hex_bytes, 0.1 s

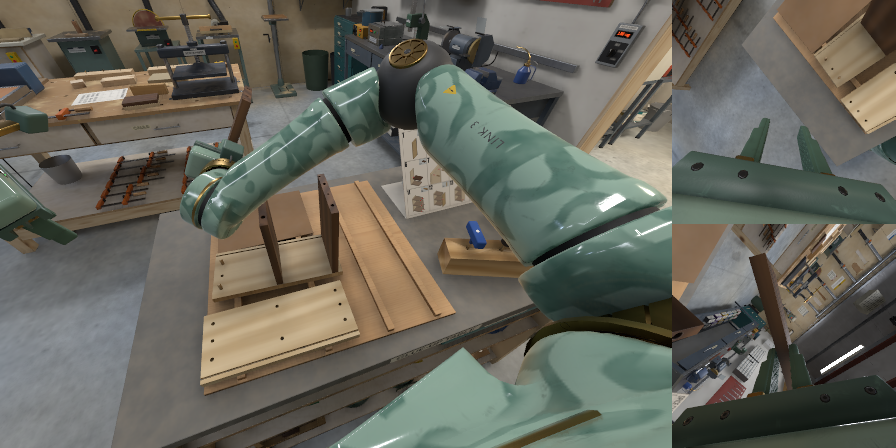R -209 256 468, -23 12 97, -85 -51 -14, 15. L -410 265 262, -19 92 33, 77 35 -53, 40. Base. Head -30 45. Camera 1451, 0 71 71, 100 0 0

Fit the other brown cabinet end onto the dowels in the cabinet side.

8108117F0800800800FF7800800800800800800A3C800800800800800
